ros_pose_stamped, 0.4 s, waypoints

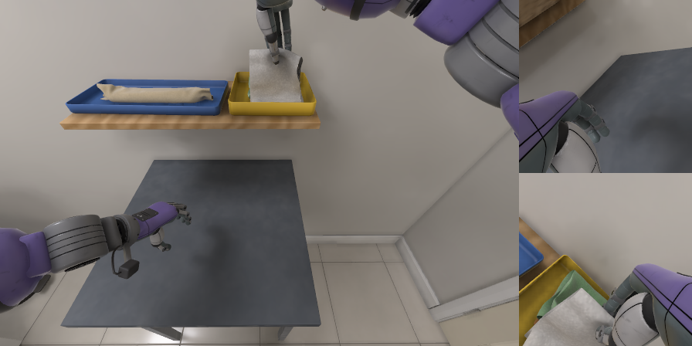R 640 -34 437, 9 -21 -97, 100 0 9, 0, tips 15 43 122, 21 56 125, 4 57 124, -13 52 122. L 424 213 88, 13 -6 -99, -90 42 -14, 59, tips 15 -10 124, 21 -84 126, 4 -84 125, -13 -85 121. Base. Head 0 45. Camera 166 0 561, 71 0 -70, 0 -100 0
right_pose: {position: {x: 0.6403, y: -0.0344, z: 0.4374}, orientation: {x: 0.704, y: 0.701, z: -0.044, w: 0.105}}
right_gripper: {position: 0.0000}
right_thumb: {thumb_x: 0.0153, thumb_y: 0.0430, thumb_z: 0.1219}
right_index: {index_x: 0.0207, index_y: 0.0565, index_z: 0.1250}
right_middle: {middle_x: 0.0041, middle_y: 0.0566, middle_z: 0.1243}
right_ring: {ring_x: -0.0127, ring_y: 0.0521, ring_z: 0.1217}
left_pose: {position: {x: 0.4240, y: 0.2132, z: 0.0880}, orientation: {x: -0.536, y: 0.841, z: -0.060, w: 0.038}}
left_gripper: {position: 0.0593}
left_thumb: {thumb_x: 0.0146, thumb_y: -0.0099, thumb_z: 0.1244}
left_index: {index_x: 0.0209, index_y: -0.0841, index_z: 0.1256}
left_middle: {middle_x: 0.0042, middle_y: -0.0844, middle_z: 0.1252}
left_ring: {ring_x: -0.0129, ring_y: -0.0850, ring_z: 0.1214}
base: {forward: 0.0000, left: 0.0000, turn_left: 0.000}
head: {pan: -0.001, tilt: 0.780}

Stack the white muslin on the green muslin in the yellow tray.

right_pose: {position: {x: 0.6492, y: -0.0331, z: 0.4448}, orientation: {x: 0.703, y: 0.702, z: -0.050, w: 0.099}}
right_thumb: {thumb_x: 0.0174, thumb_y: 0.0582, thumb_z: 0.1154}
right_index: {index_x: 0.0201, index_y: 0.0446, index_z: 0.1203}
right_middle: {middle_x: 0.0044, middle_y: 0.0524, middle_z: 0.1224}
right_ring: {ring_x: -0.0127, ring_y: 0.0525, ring_z: 0.1217}
left_gripper: {position: 0.0597}
left_thumb: {thumb_x: 0.0148, thumb_y: -0.0096, thumb_z: 0.1244}
left_index: {index_x: 0.0209, index_y: -0.0843, index_z: 0.1256}
left_middle: {middle_x: 0.0043, middle_y: -0.0846, middle_z: 0.1252}
left_ring: {ring_x: -0.0129, ring_y: -0.0852, ring_z: 0.1214}
base: {forward: -0.0002, left: 0.0000, turn_left: 0.000}
